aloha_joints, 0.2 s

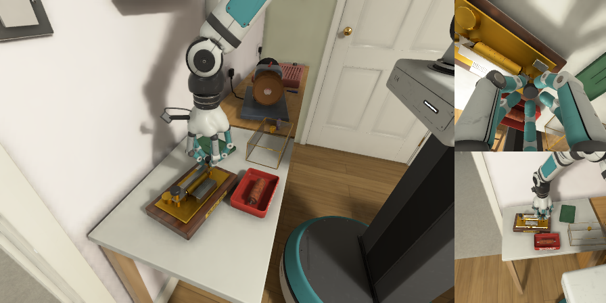R joints -18 48 93 0 40 143, 608 179 96, 0 0 -100, -58 -82 0, 31, tips 0 -24 147, 22 -7 146, 14 19 146, -14 19 146, -23 -7 147. Torso joints 720. Camera 446 606 443, 20 -78 -59, -96 -27 2
[-0.315, 0.831, 1.621, -0.001, 0.691, 2.504, 0.20, 0.000, -0.024, 0.147, 0.022, -0.007, 0.146, 0.014, 0.019, 0.146, -0.014, 0.019, 0.146, -0.023, -0.007, 0.147, 0.720]

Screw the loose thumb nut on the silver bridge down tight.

[-0.315, 0.827, 1.620, -0.004, 0.695, 2.052, 0.20, 0.000, -0.024, 0.147, 0.023, -0.007, 0.146, 0.013, 0.019, 0.147, -0.014, 0.019, 0.147, -0.023, -0.007, 0.147, 0.720]
